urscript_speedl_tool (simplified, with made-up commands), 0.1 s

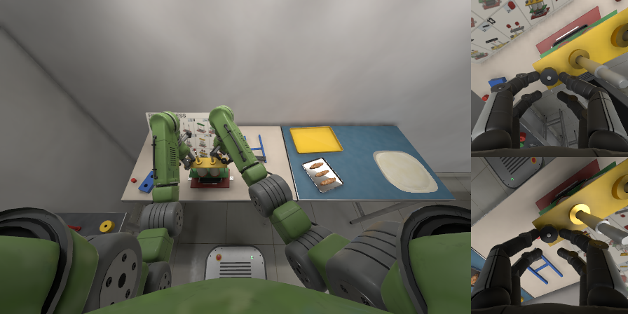R -47 635 427, 0 100 0, -86 0 51, 30, tips 19 -23 146, 18 23 146, -18 21 146, -18 -21 146. L -239 634 396, 0 100 1, 86 0 -51, 28, tips 18 21 146, 18 -23 147, -18 -21 147, -18 21 147. Base. Camera 1673, 0 83 56, 100 0 0

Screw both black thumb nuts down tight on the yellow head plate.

right: speedl(in_tool([0.004, -0.022, -0.001, 0.00, 0.01, 1.19]), a=5)
right: rq_move(204)
right: set_thumb([0.000, -0.040, 0.002])
right: set_index([0.000, -0.015, 0.000])
right: set_middle([0.000, 0.000, 0.000])
right: set_ring([0.000, 0.000, 0.000])
left: speedl(in_tool([0.006, -0.021, -0.002, 0.00, 0.00, 1.15]), a=5)
left: rq_move(230)
left: set_thumb([0.000, 0.021, 0.000])
left: set_index([0.000, -0.012, -0.008])
left: set_middle([0.000, 0.012, -0.009])
left: set_ring([0.000, -0.002, -0.009])
set_base([0.000, 0.000, 0.00])
